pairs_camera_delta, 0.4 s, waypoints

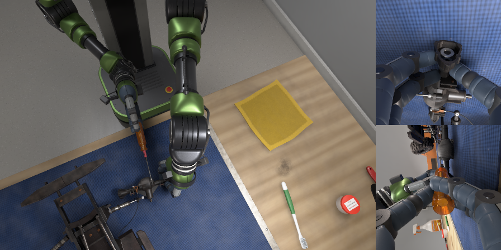R -152 8 700, 29 93 -22, -11 26 96, 2, tips 0 -11 144, 12 0 144, -12 17 145. L -64 153 683, -38 32 87, 30 93 -21, 9, tips 0 20 144, 12 -9 145, -12 -4 145. Camera 722, 6 -36 -93

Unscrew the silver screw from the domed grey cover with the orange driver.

R: position x=-3 y=+2 z=+5 rotation rx=+17.4 ry=+56.1 rz=-13.4 grip=-2 thumb thumb_x=+0 thumb_y=+25 thumb_z=-14 index index_x=+0 index_y=-1 index_z=+0 middle middle_x=+0 middle_y=-38 middle_z=-24 | L: position x=+0 y=+0 z=+1 rotation rx=+0.1 ry=+0.1 rz=+0.1 grip=-9 thumb thumb_x=+0 thumb_y=-33 thumb_z=-17 index index_x=+0 index_y=+34 index_z=-25 middle middle_x=+0 middle_y=+22 middle_z=-13
